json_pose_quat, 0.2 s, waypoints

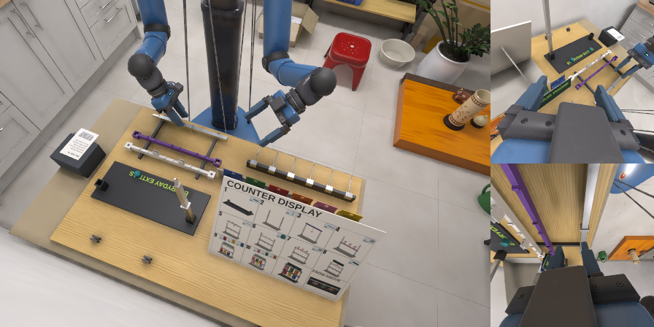R 415 -35 965, 12 46 -88, -99 4 -11, 35. L 508 240 1111, 46 -69 -56, -83 -55 0, 94. Base. Camera 985 257 1763, -48 -4 -88, -18 98 5
{"right": {"position": [0.415, -0.035, 0.965], "rotation": [0.211, -0.682, 0.689, 0.128], "gripper": 0.035}, "left": {"position": [0.508, 0.240, 1.111], "rotation": [0.224, 0.777, -0.417, 0.415], "gripper": 0.094}, "base": [0.000, 0.000, 0.000]}

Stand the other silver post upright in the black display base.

{"right": {"position": [0.394, -0.044, 0.951], "rotation": [0.222, -0.638, 0.717, 0.174]}, "left": {"rotation": [0.224, 0.777, -0.417, 0.416]}}
